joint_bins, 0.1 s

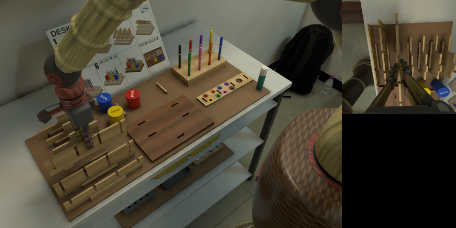R joints -16 38 27 74 0 39 128, 673 190 898, 1 1 -100, 93 -37 1, 5. Torso joints 309. Base. Camera 182 521 1604, 35 -58 -74, -86 -51 -1

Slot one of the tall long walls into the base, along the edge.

134 124 129 132 132 129 119 0 128 128 128 128
